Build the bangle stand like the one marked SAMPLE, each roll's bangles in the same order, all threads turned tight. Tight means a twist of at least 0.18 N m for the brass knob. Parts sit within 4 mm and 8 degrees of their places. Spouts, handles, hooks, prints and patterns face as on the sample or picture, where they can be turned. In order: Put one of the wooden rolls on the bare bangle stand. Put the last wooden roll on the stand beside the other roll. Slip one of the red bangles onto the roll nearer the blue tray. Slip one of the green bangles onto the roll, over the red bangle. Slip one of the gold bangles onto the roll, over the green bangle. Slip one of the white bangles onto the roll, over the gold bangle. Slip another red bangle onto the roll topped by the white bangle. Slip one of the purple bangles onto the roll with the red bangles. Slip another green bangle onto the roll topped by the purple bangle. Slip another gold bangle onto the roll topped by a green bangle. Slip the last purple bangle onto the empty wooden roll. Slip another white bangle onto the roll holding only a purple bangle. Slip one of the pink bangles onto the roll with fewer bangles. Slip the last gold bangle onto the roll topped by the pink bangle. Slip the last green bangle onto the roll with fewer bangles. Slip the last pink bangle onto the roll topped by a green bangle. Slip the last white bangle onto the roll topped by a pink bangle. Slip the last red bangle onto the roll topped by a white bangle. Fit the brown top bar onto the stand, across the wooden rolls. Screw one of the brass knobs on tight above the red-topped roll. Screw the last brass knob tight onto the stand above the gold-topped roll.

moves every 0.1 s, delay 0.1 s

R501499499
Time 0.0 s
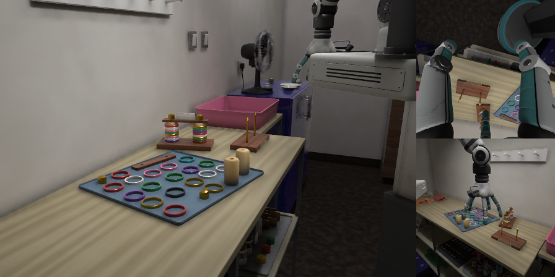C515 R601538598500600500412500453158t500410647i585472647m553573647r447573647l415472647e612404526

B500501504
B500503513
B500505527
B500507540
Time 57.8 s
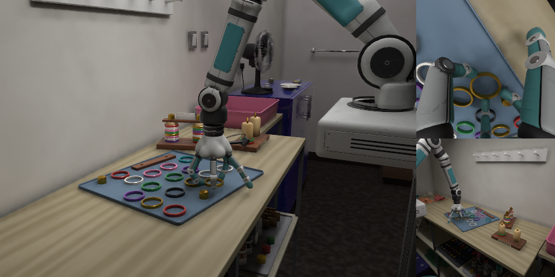C515 R502601508501600501439501421054t500464638i602467638m520528636r480528636l396466636e544447491

R508454522m499498499r502498499l503501502
R511459529
R513465536
R514470541
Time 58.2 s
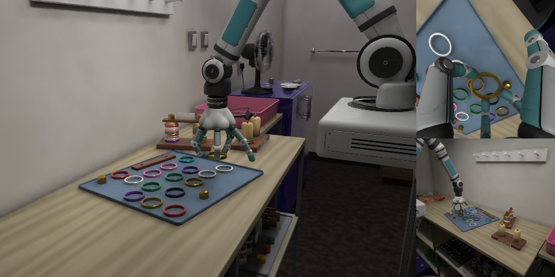C515 R505583516500600501439501421054t500464637i600468639m521528635r480528635l400468639e558437490

R515475544
R516479546
R517483547
R517485548
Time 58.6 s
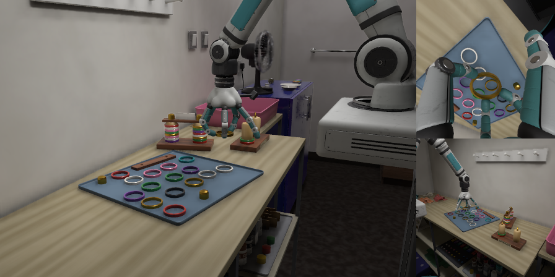C515 R511572535500600500439500421054t500464637i600468639m521528635r480528636l401468639e567434494

R517488548
R517490548
R517492549
R517493549
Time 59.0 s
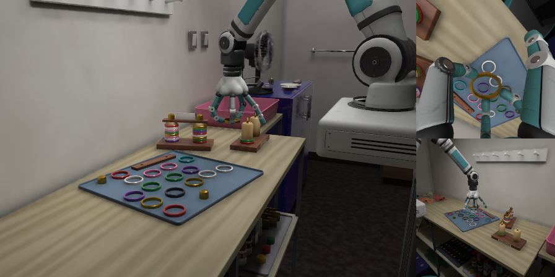C515 R518566556500600500439500421054t500464637i600468639m521528635r480528636l401468639e570435501

R518494549501499500500
R518495549
R517497549
R517497549
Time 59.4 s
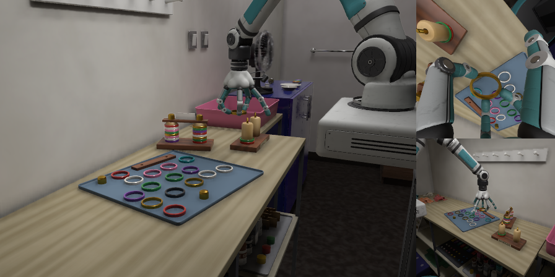C515 R526564577500600500440501420054t500464637i600468639m521528635r480528636l401468639e572439510

R517498549
R517499549
R517504548
R516509545
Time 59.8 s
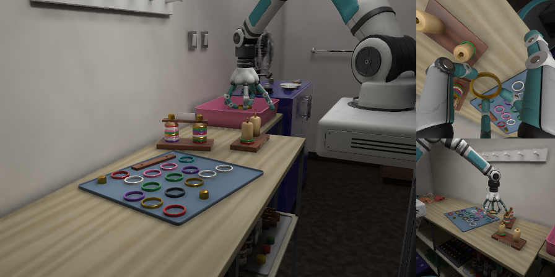C515 R533563599500600500440501420054t500464637i600468639m521528635r480528636l401468639e573446522

R512515534
R508520521
R504518509m498498500r500497499
R501512502
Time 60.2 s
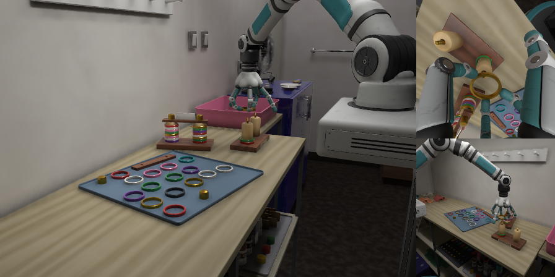C515 R539570614500600500440500420054t500464637i600468639m521528635r480528636l401468639e573456533

R500504499
hold
hold
hold
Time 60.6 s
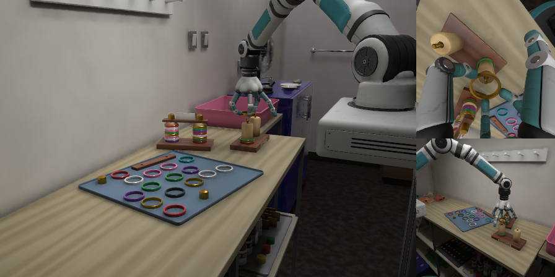C515 R539573615500600501440501420054t500464637i600468639m520528636r479528636l401468639e573458534

hold
R500499498
R500499497
Rm499498499r502498499
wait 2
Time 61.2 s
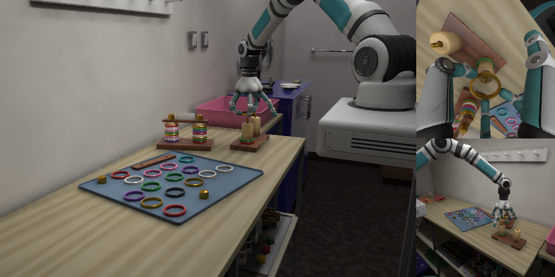C515 R539573615500600501440501420054t500464637i600468639m520528636r479528636l401468639e573458534

hold
R500499499
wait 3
R500510498
R499522498
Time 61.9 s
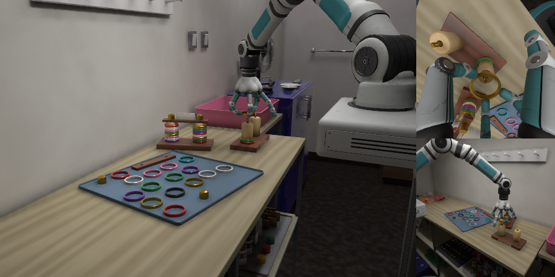C515 R538574615500600501440501420054t500464637i600468639m520528636r479528636l401468639e572458534

R499531499
R500534500
R501535499
R501532499
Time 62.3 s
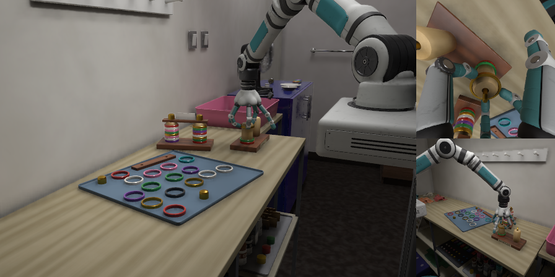C515 R538588615501600501440501420054t500464637i600468639m520528636r479528636l401468639e570464538

R501523499
R501515498
R500506499
hold
